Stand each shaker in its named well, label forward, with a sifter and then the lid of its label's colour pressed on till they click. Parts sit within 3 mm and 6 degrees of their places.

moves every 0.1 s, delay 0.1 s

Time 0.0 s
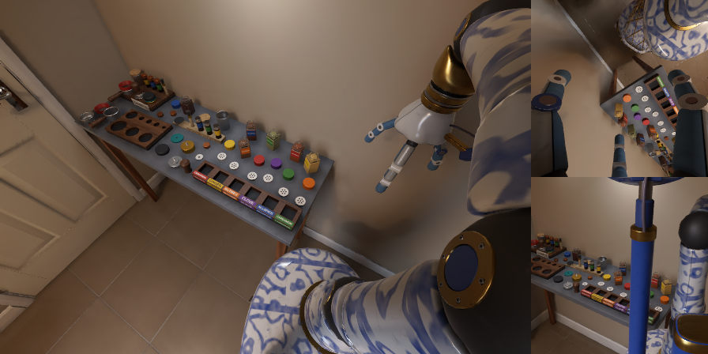C554 R570590327500600500401500511142t500418647i571541647m429541647e534528254

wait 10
R499498503500501500500t500506500i495497500m505497500
R497496506500502500500t500512500i490494500m510494500
R495493512500504500500t500511500i490494500m510494500
R492491518500505500500t500509499i491495499m509495499
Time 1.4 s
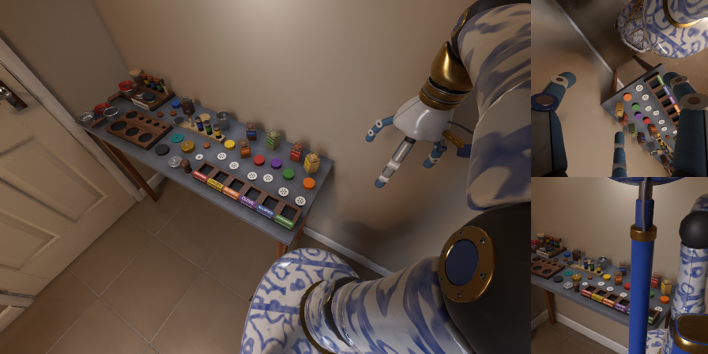C554 R568589330500600500401500515126t500429647i561535647m439535647e535528255

R489490526500507500500t500506500i491495500m509495500
R487491531500509500500t500505500i490495500m510495500
R485496535501510500500t500506500i490494500m510494500
R484502538501511500500t500507500i490494500m510494500
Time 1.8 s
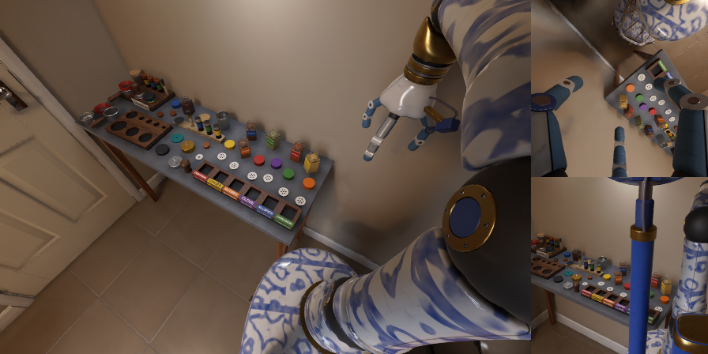C554 R563585343500600499404500527103t500437647i550529647m450529647e540528265

R484510539501512501500t500508500i490494500m510494500
R483519540501512501500t500508500i490494498m510494498
R483527539501511500500t500508500i490494494m510494494
R484532539501512500500t500508500i490494490m510494490
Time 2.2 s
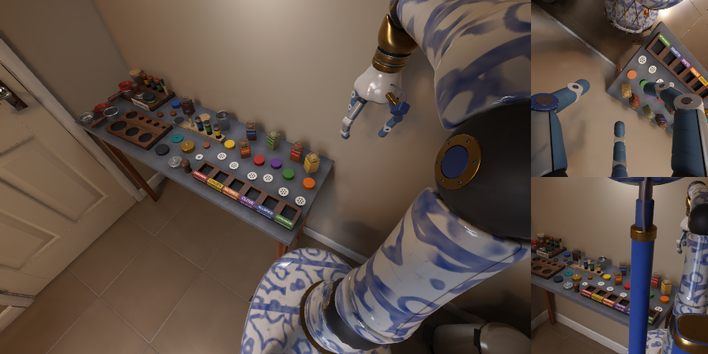C554 R555593360500600499410500543076t500447647i537521644m463521644e545530279

R484534540501512500500t500508500i491495488m509495488
R484535540501511500500t500511495i496498494m504498494
R484536538501511500500t500512491i497499496m503499496
R486536534501510500500t500511488
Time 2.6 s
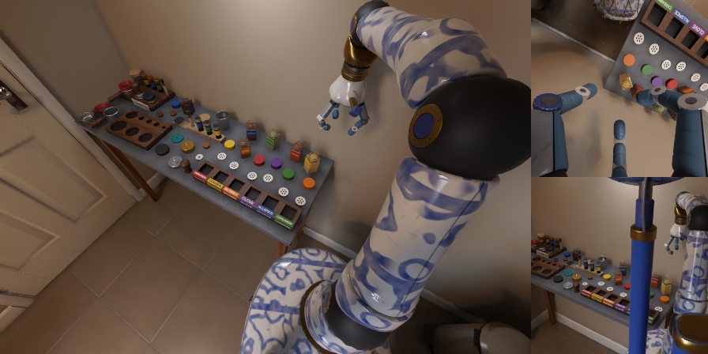C554 R548608377500600499419501558054t500461642i529517634m471517634e548537296

R489535528501508500500t500508494i497498498m503498498
R491536522501506500500t500504501i495497497m505497497
R494536515501505500500t500499501i501500500m499500500
R497536510t500500496i502501500m498501500
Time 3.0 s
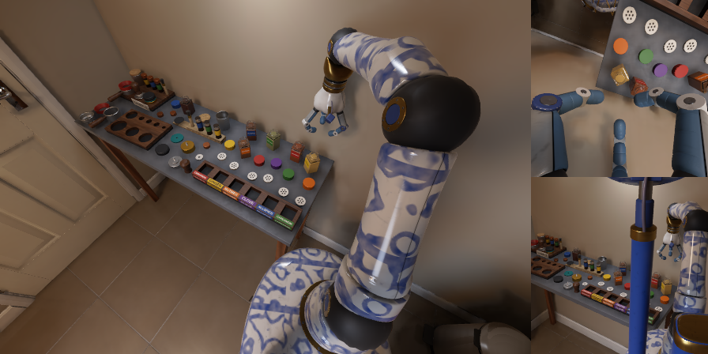C554 R544624386500600499425501566044t500467638i525515632m475515632e548543307

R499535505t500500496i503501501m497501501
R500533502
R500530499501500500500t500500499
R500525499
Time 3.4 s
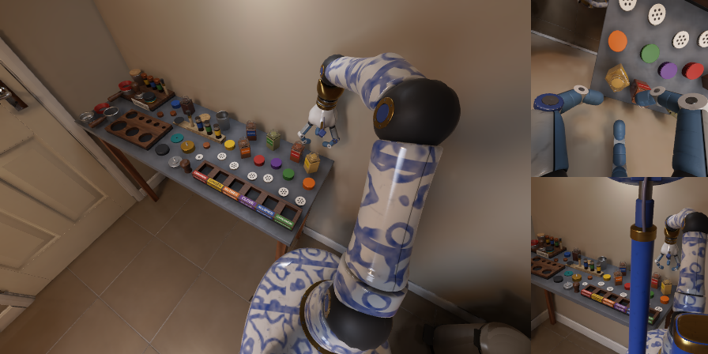C554 R543638388500600500426500567048t500467633i528516632m472516632e549547312

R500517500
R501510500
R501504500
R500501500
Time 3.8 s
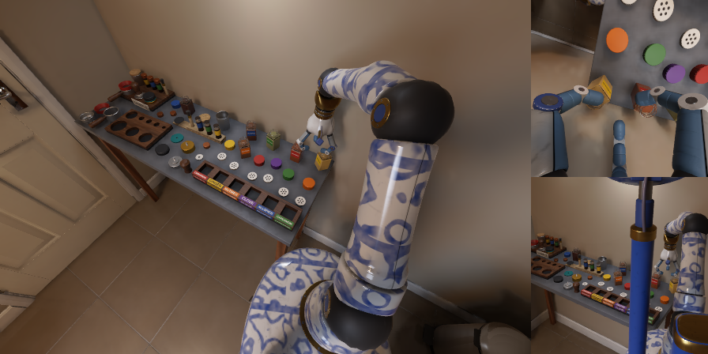C554 R544644388500600500426500567048t500468633i528516632m472516632e549548313

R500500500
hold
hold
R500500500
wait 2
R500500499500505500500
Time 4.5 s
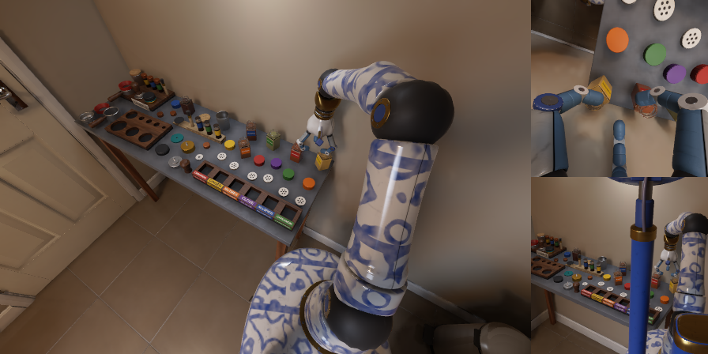C554 R544644388500600500426500567048t500468633i528516632m472516632e549548313

R501500497500510500500
R502499496500517500500
R504499496501525500500
R507500498501533500500
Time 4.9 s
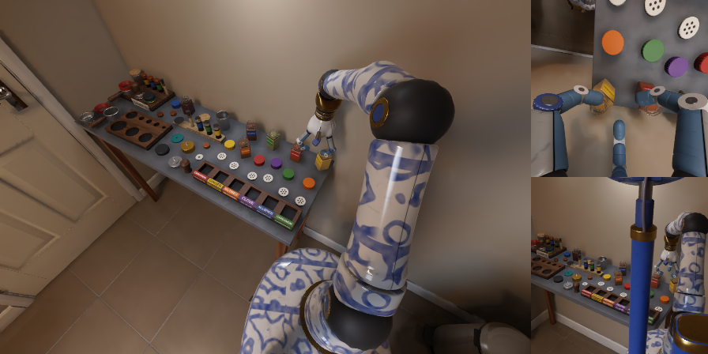C554 R545644386500600501445500583048t500468633i528516632m472516632e548547312

R510500500501538500500
R511500502501539501500
R512500502501539501500
R512500503501539500500
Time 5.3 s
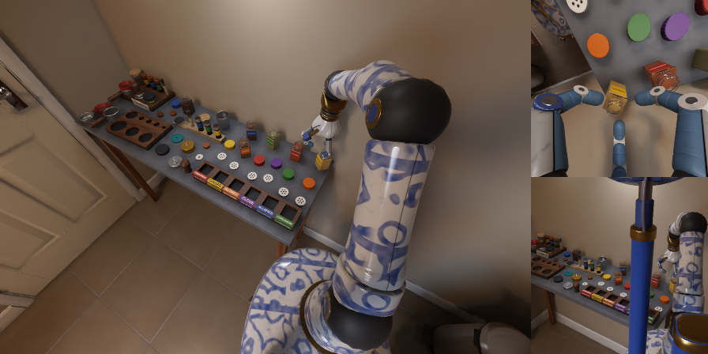C554 R549644387500600502499498600048t500468633i528516632m472516632e546546312

R512501504501539500500
R513504506501535500500
R513507508501530501500
R510507507501521500500
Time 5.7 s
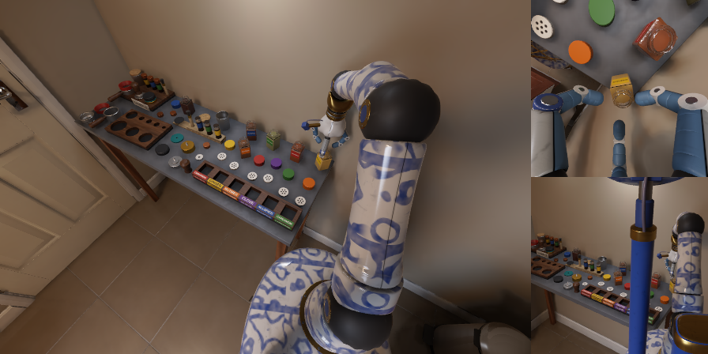C554 R555646389501600502550498587048t500468633i528516632m472516632e545548314

R506505505501513500500
R502503502
R501502501
R500501500500500500500
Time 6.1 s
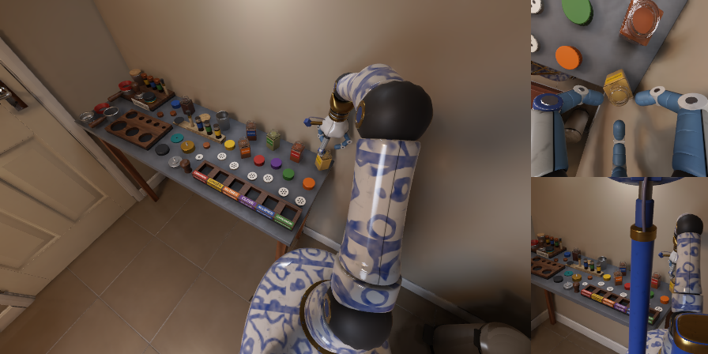C554 R556647391501600503560497580048t500468633i528516632m472516632e544550316

R500500500
hold
hold
R500504500
R501509500
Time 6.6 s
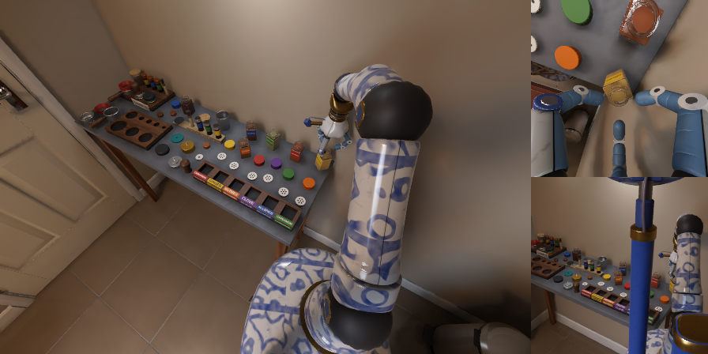C554 R557648391502600503560497580048t500468633i528516632m472516632e545550316

R501515500501501500500
R501519500
R500517500
R500511500
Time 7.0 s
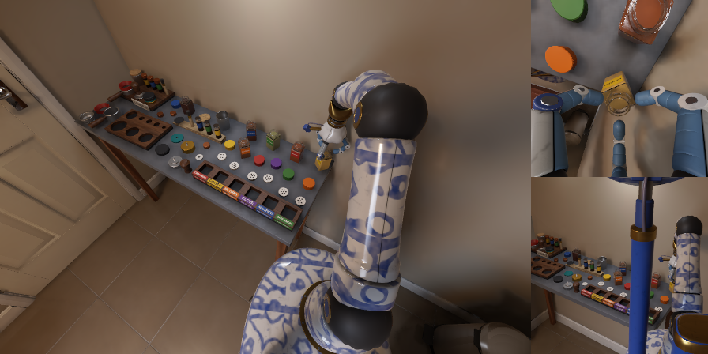C554 R557655391502600503560496580048t500468633i528516632m472516632e545552318

R500505500
hold
hold
Rt500505500i495498500m505498500
Rt500511500i490495500m510495500
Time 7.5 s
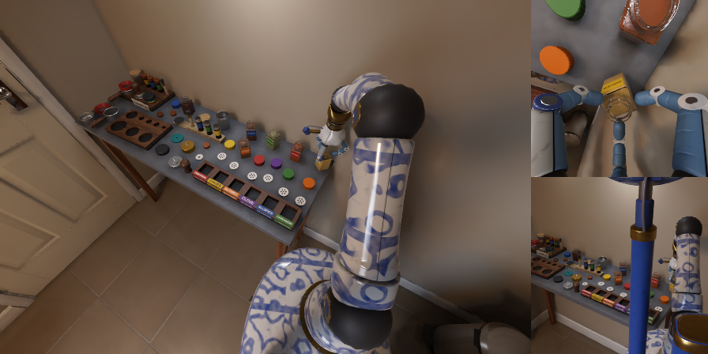C554 R557656391502600504560496580046t500469633i527515632m473515632e545552319

Rt500501499i498499499m502499499
Rt500506497i491495495m509495495
Rt500511494i486492490m515491490
Rt500512494i484491490m516491490
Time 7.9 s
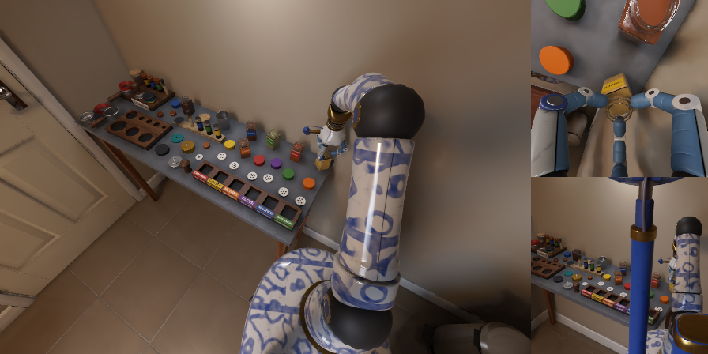C554 R557657391502600504560496580032t500475631i520512630m479512631e545552319

Rt500508496i489493494m512493494
hold
Rt500508496
hold
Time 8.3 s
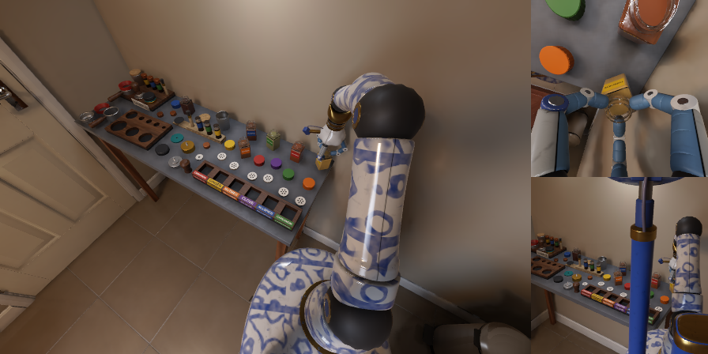C554 R557656391502600504560496580032t500475632i520512631m479512631e545552319

hold
R498493499
R495484498500499499500
R486470497500497499500
R475459495500494499500
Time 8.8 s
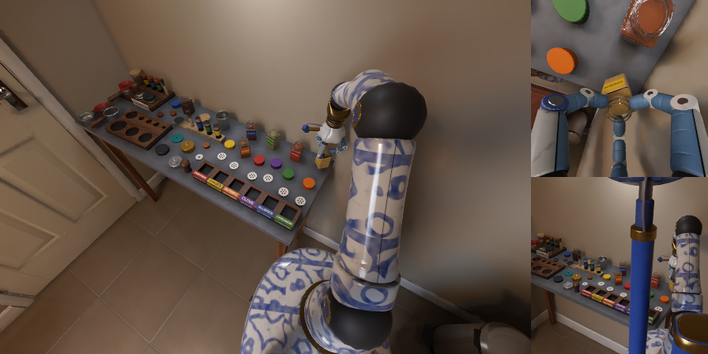C554 R554650390502600504559496581032t500475632i520512631m479512631e543549316

R460458492500492499500t500510494i488492492m514493491
R449464489500490499500t500511493i486491491m516492490
R443479488500488499500t500513492i484490489m517491488
R440490488500487498500
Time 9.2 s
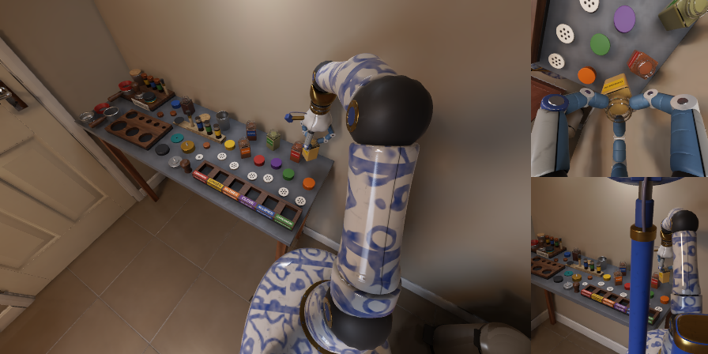C554 R534635386503600505546494589032t500475632i520512631m479512631e536543307

R439497489499488498500i484490490
R440499488499488499500i485490490
R440500488500487499500
R440499488500487499500
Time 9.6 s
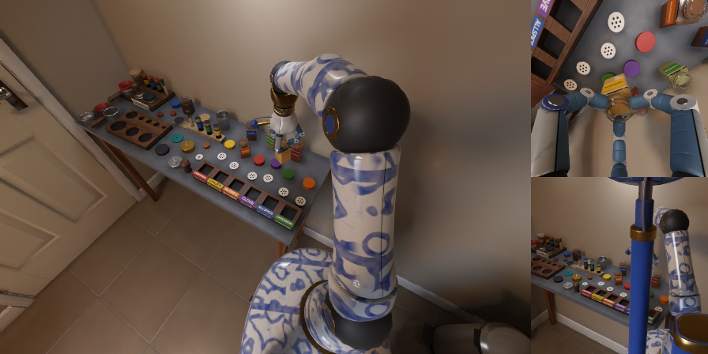C554 R504635380506600505526493596032t500475632i520512631m479512631e527542305

R439499488499487499500
R439499488499488499500
R440500487500488498500
R441500488500488498500
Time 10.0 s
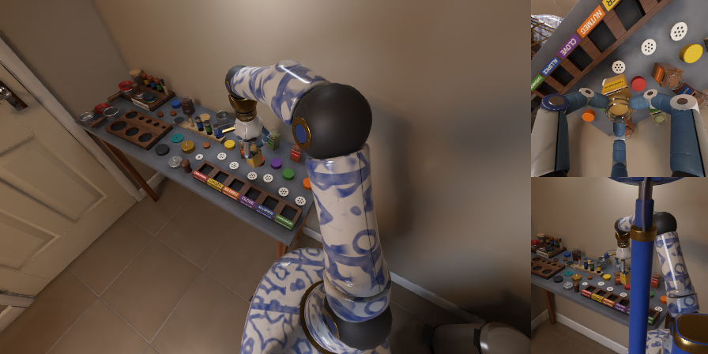C554 R481635376507600506510494599032t500475632i520512631m479512631e516546306

R443500488500488499500
R446499489500488499500
R457501491500491499500
R468504494499494500500
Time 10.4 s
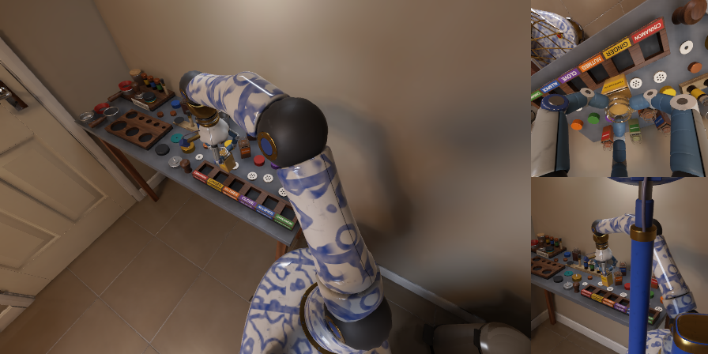C554 R459635371509599506493494600032t500475632i520512631m479512631e505552308

R482512497500496500500
R493519498
R498519499
R500513500
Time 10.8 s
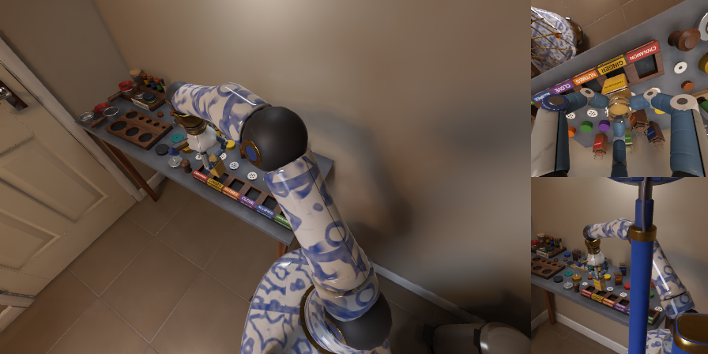C554 R453642370509599507489494599032t500475632i520512631m479512631e502556309

R501507500
R501502500
hold
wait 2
Rm518492488
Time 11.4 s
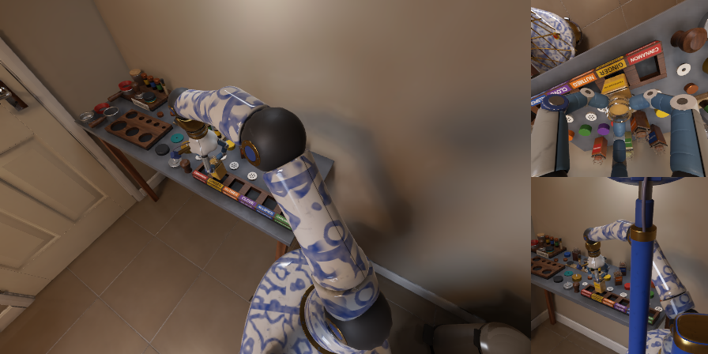C554 R454644370509599507489494599032t500475632i520512631m479512631e501556309

R500500500
hold
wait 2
R502500501498498501500
R504501501497495501500
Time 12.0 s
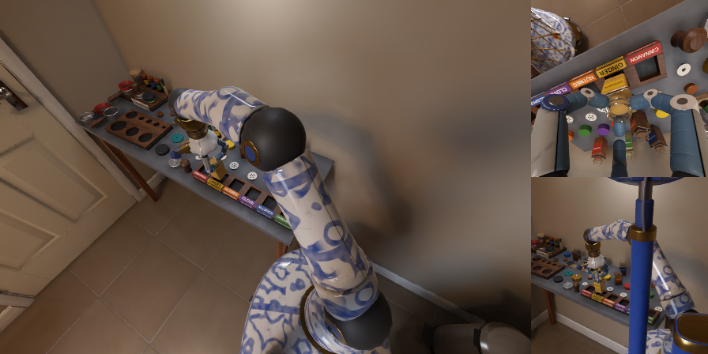C554 R453644370509599506489495599032t500476632i520512631m479512631e502556310

R504505501498496501500
R501509500499498500500
R500509500
R500505500
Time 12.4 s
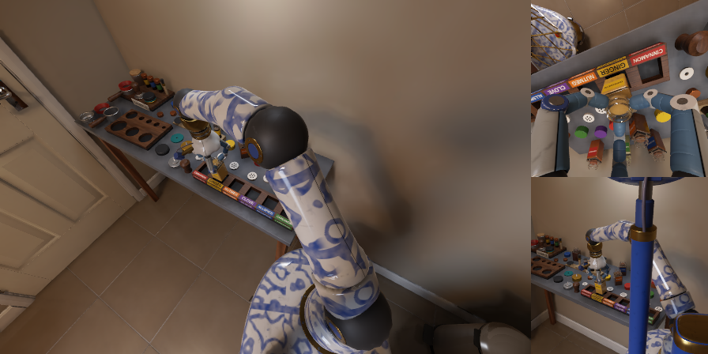C554 R454647371508600504484497599032t500476632i520512631m479512631e502557312

R499501499
R497500499
R498502500500500501500
R500504500499500503500
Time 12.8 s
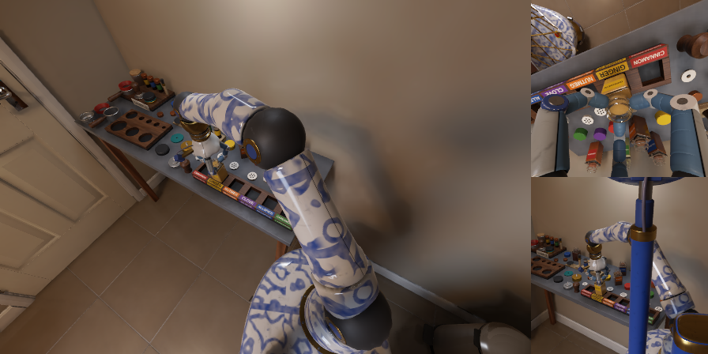C554 R454648370507600504484497599032t500476632i520512631m479512631e502558312

R503506500499500504500
R505508501499500505500
R505508501499500505500
R504507501499500505500
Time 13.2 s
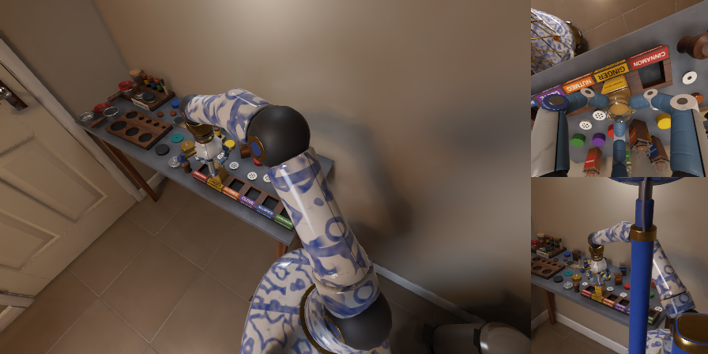C554 R455651371502600502485498599032t500475632i520512631m479512631e505557313

R503505501
R502503501
R501502500
R500501499
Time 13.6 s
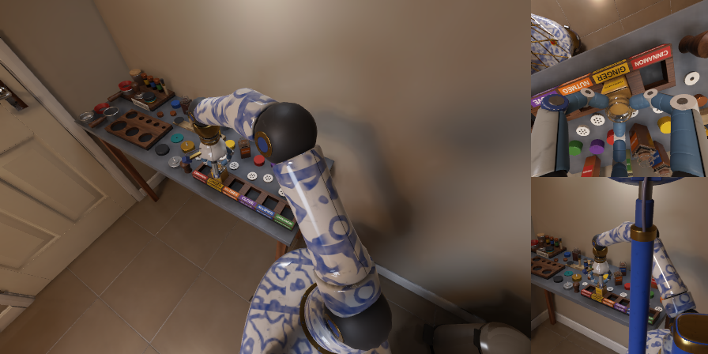C554 R456653371498600502485498599032t500476632i520512631m479512631e506557314

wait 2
Rt500507496i492494496m510496495
R499500500t500500499i499500500m501500500
Rt500499500i501500500m499500500
Rt500498500i501501500m499501500
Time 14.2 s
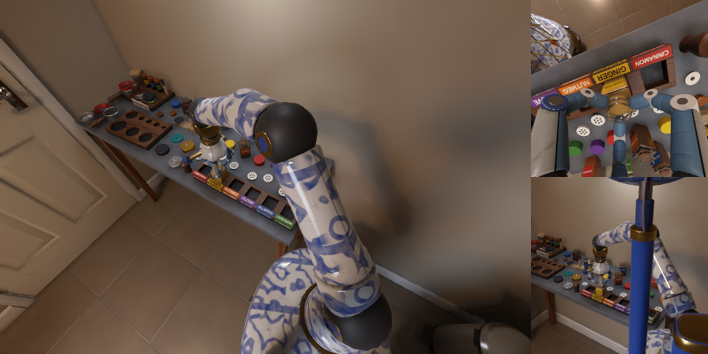C554 R456653371498600502485498599033t500475632i520512632m479512632e506557314

Rt500498500i502501500m499501500
Rt500497500i502501500m498501500
Rt500495500i505503500m495503500
R501499500t500496501i505502501m494503501
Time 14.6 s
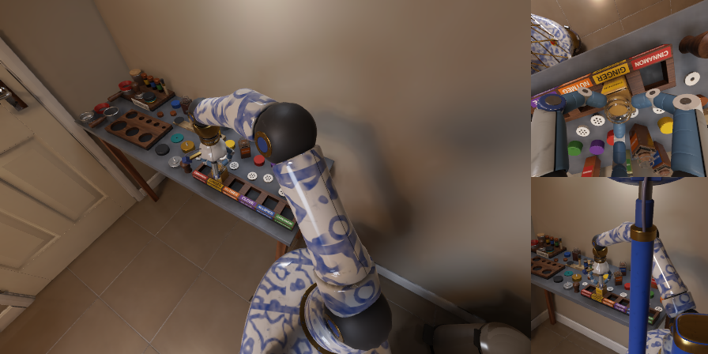C554 R456654371498600502485498599041t500471632i523514632m475514632e506557314

R501495500m496502501
R501489500m499501501
R505480502499501500500
R513473505499503500500
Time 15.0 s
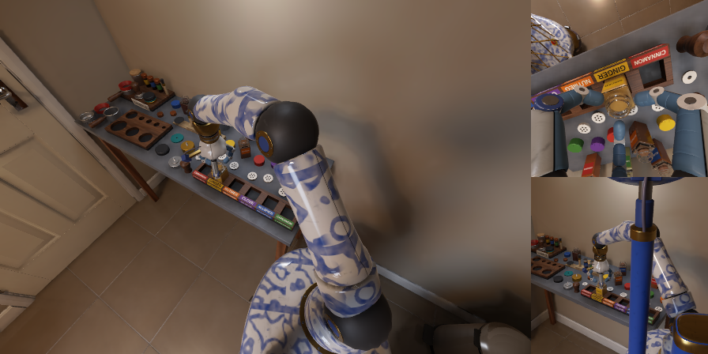C554 R457649371498600501485498599047t500468633i527515632m472516633e507555313

R526475510500507500500
R538484515500510500500
R548493520499512500500
R553498523499514499500
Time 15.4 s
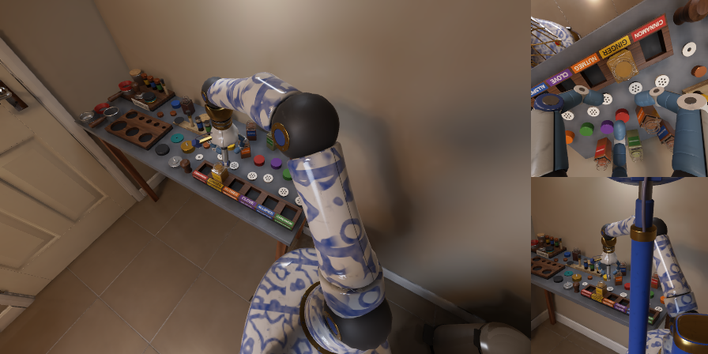C554 R472642378498600501499499600047t500468633i527515632m472516633e515551312

R555500523499514499500
R556500523499514500500
R557500524500515500500
R558500524500515499500
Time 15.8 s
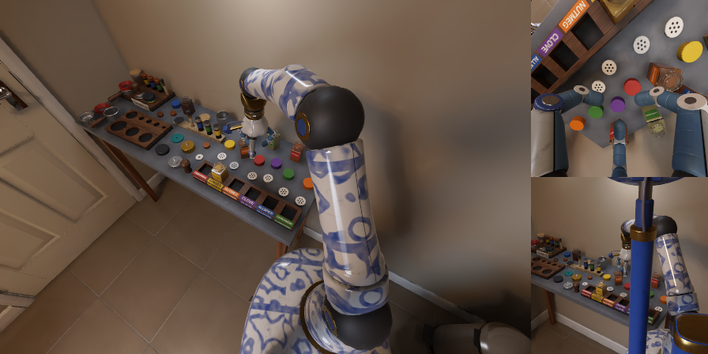C554 R496642388498600500521500598047t500468633i527515632m472516633e524551315

R556501523500515499500
R556502523500515499500
R551505521500513499500
R545510519500511499500
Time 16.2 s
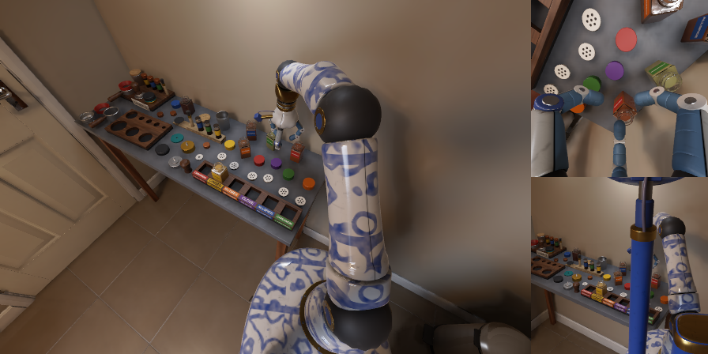C554 R522643399499600500543500590047t500468633i527515632m472516633e532555320

R534512514500509499500
R522510509500506500500
R511506504500503500500
R504503502
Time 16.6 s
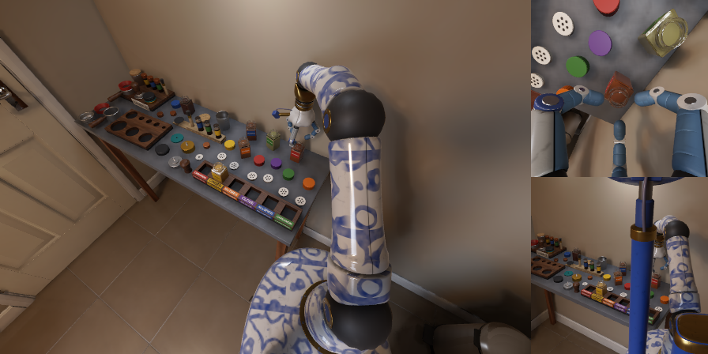C554 R531647402500600500550501587047t500468633i527515632m472516633e535559325

hold
hold
hold
R501504499
R502509498
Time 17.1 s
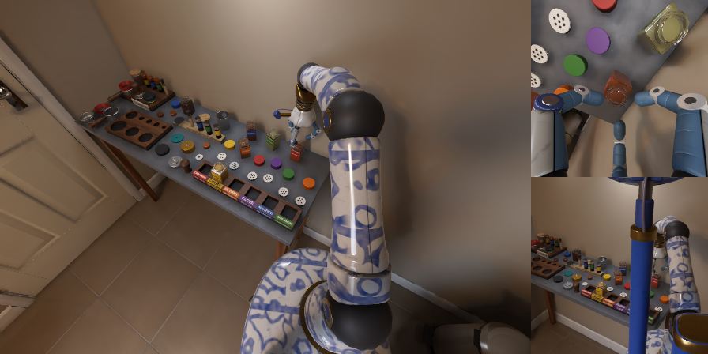C554 R531648402500600500550500587047t500468633i527515632m472516633e536559325

R502516498
R501519499
R500517500500501500500
R500512500
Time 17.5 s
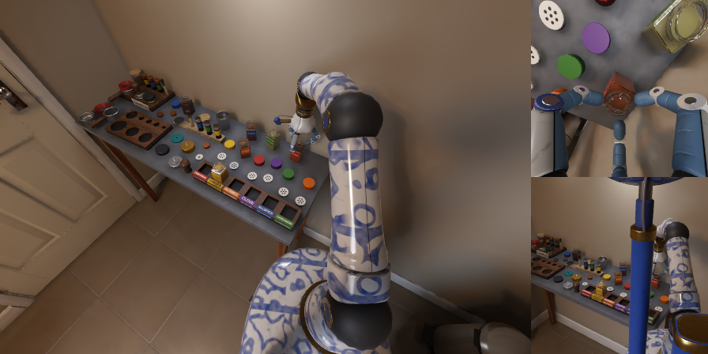C554 R531655401500600500551500586047t500468633i527515632m472516633e536561326

hold
hold
R500500500t500502500i498499500m502498500
Rt500508500i493496500m507496500
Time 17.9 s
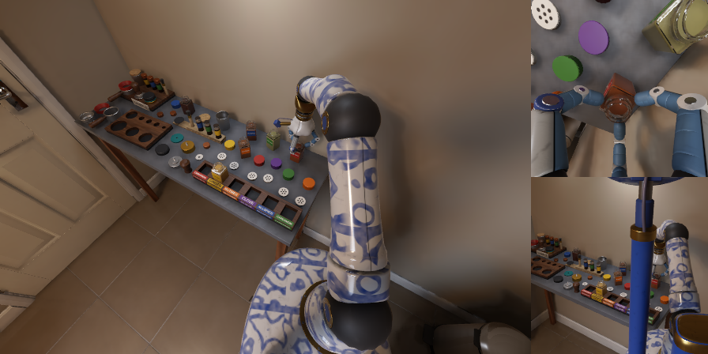C554 R531657402500600500551500586046t500469633i527515632m473516633e536561327

Rt500502500i498499500m503498500
Rt500505498i493496497m507496497
Rt500509495i487493492m512493492
Rt500515492i481489487m519489487
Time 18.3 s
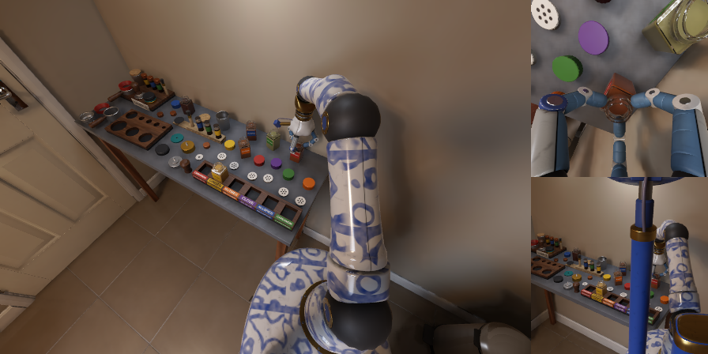C554 R531657401500600500551500586033t500474632i520512631m479512631e536562327

Ri483490489m517490489
hold
hold
hold
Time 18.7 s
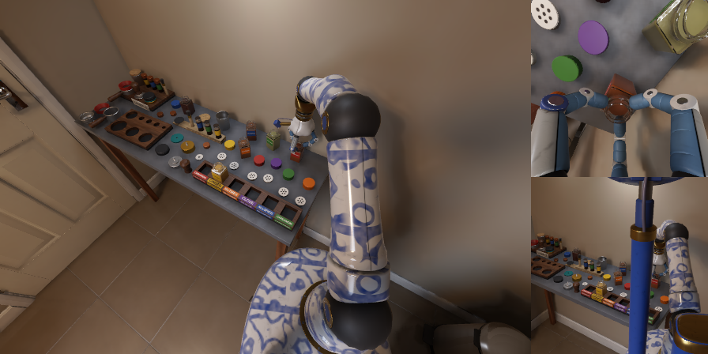C554 R531657402500600500551500586032t500475632i520511631m479513631e536562327

R500492500
R500483499
R500470499
R500459499
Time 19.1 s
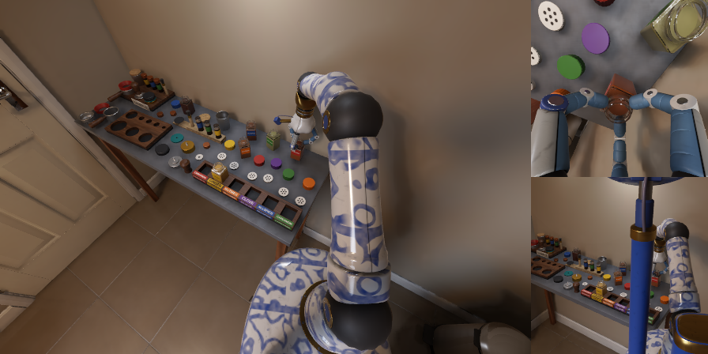C554 R531650401500600500551500586032t500475632i520511631m479513631e536559325

R501451500
R500450499
R497453494
R493459488
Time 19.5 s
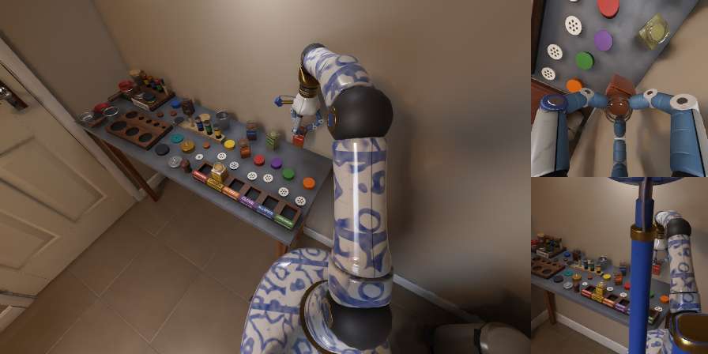C554 R531627400500600500551500586032t500475632i520511631m479513631e536553320

R489474481
R487489477
R489498481
R493502487m516489489
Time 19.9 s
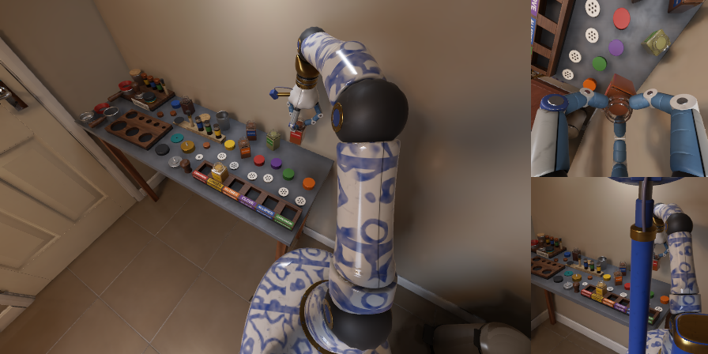C554 R526622392500600500551500586032t500475632i520511631m480513631e534546312

R496502494
hold
hold
hold
B500501500
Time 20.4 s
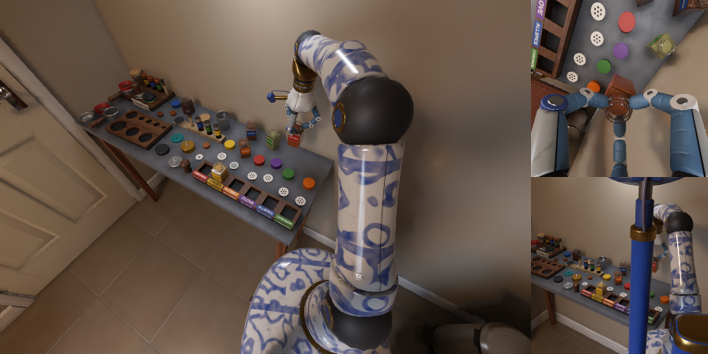C554 R525623391500600500551500586032t500475632i520511631m479512631e534546311

B500504499
Rt500514492i483491489m515488490 B501507498
B501511497
B501516495
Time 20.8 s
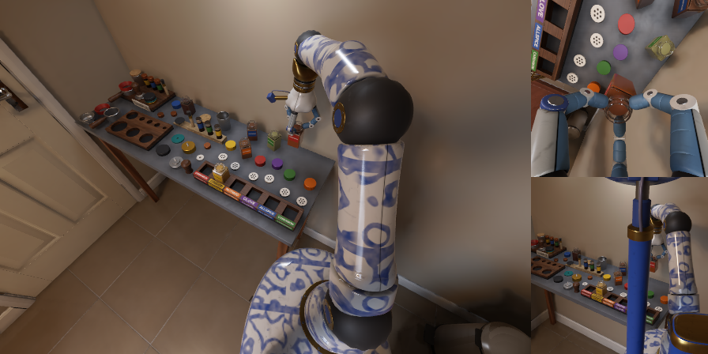C554 R525623391500600500551500586032t500475632i519512631m479512631e534546311

B502520494
B502523493
B502526492
B503530491
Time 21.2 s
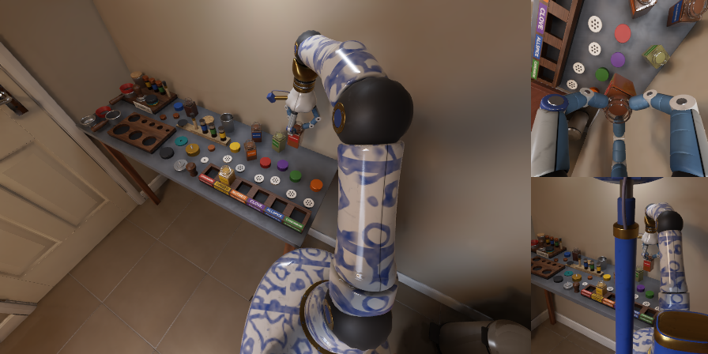C554 R525623391500600500551500586032t500475632i519512631m478512631e534546311

B503534491
R500500500 B503537490
Ri485490490m517489489 B503540488
B504543487
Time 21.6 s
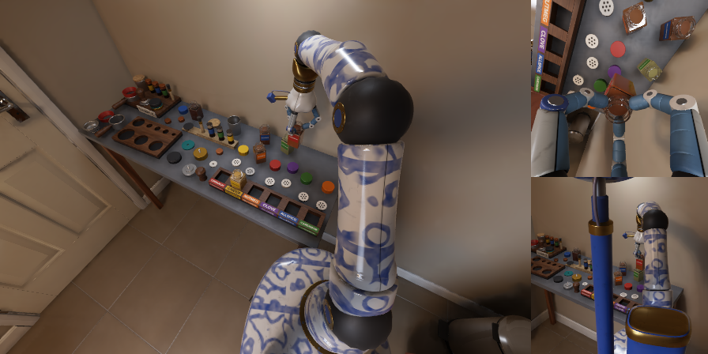C554 R525623391500600500551500586032t500475632i519512631m479512631e536546310

B505546487
B505548486
B505551485
B505552485
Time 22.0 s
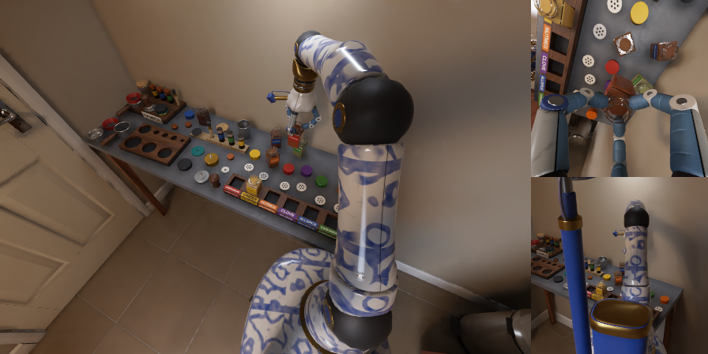C554 R525623391500600500551500586032t500475632i519512631m479512631e536545310

B505555484
B505557483
B505558483
B506559483
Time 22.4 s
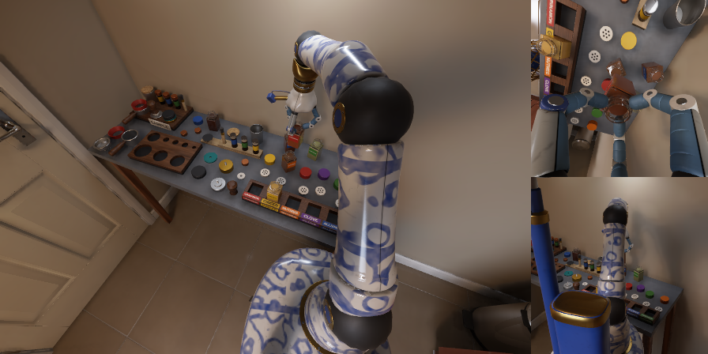C554 R525623391500600500551500586032t500475632i519512631m479512631e534545311

B506559483
B506560483
B506561483
B506561482
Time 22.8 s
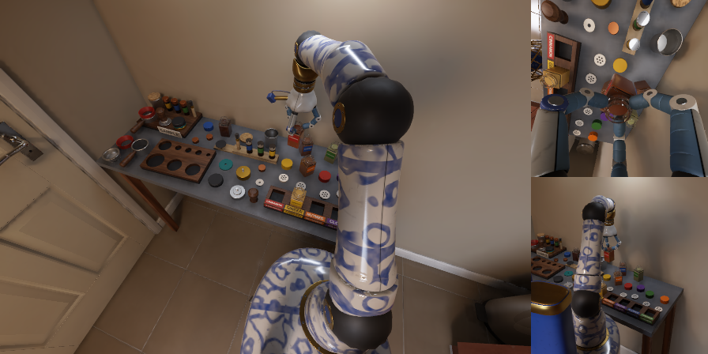C554 R525623391500600500551500586032t500475632i519512631m479512631e537545310

B506561482
B505560482
B505559483
B506558483
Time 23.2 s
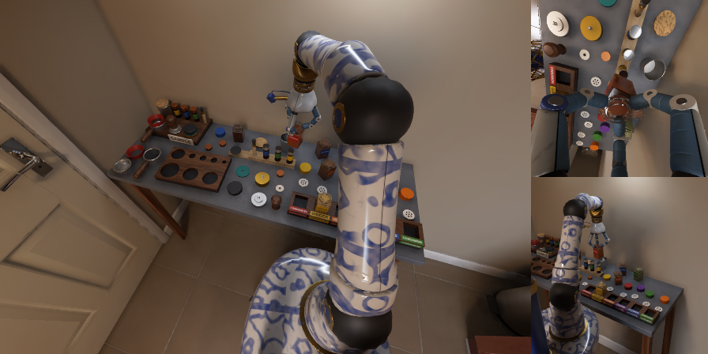C554 R525623391500600500551500586032t500475632i519512631m479512631e534546311

B506557484
B505556484
B505553484
B505551485
